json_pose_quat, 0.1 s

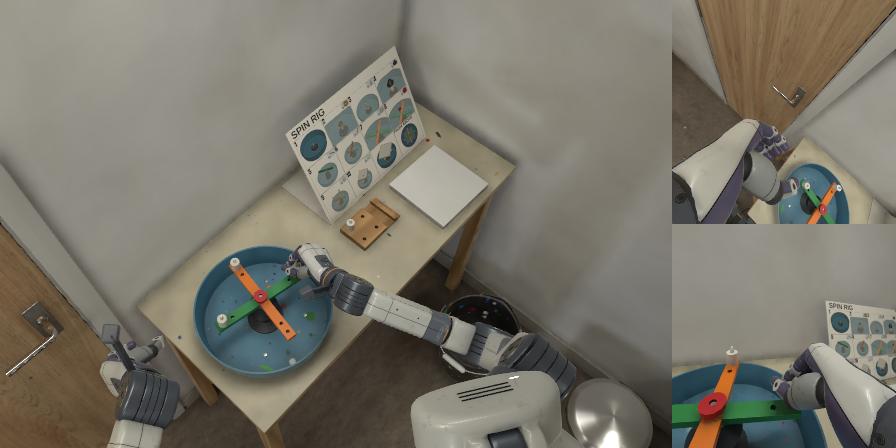R 636 -199 137, 55 28 -79, 77 -54 34, 0, tips 28 50 120, 18 44 122, 7 46 62, -10 43 55, -22 42 50. L 589 174 443, 38 -67 -64, -56 -72 42, 40, tips 15 -19 124, 21 -74 125, 4 -75 125, -12 -75 122, -28 -77 109. Camera 88 241 1470, 35 -39 -85, -74 -67 0
{"right": {"position": [0.636, -0.199, 0.137], "rotation": [0.016, 0.816, 0.478, 0.324], "gripper": 0.000, "thumb": [0.028, 0.050, 0.120], "index": [0.018, 0.044, 0.122], "middle": [0.007, 0.046, 0.062], "ring": [-0.010, 0.043, 0.055], "little": [-0.022, 0.042, 0.050]}, "left": {"position": [0.589, 0.174, 0.443], "rotation": [0.310, 0.879, -0.214, 0.291], "gripper": 0.040, "thumb": [0.015, -0.019, 0.124], "index": [0.021, -0.074, 0.125], "middle": [0.004, -0.075, 0.125], "ring": [-0.012, -0.075, 0.122], "little": [-0.028, -0.077, 0.109]}}

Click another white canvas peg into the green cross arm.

{"right": {"position": [0.636, -0.199, 0.133], "rotation": [0.017, 0.816, 0.479, 0.323], "thumb": [0.018, 0.065, 0.112], "index": [0.021, 0.028, 0.113], "middle": [0.006, 0.045, 0.062], "ring": [-0.010, 0.044, 0.055]}, "left": {"index": [0.021, -0.073, 0.125]}}
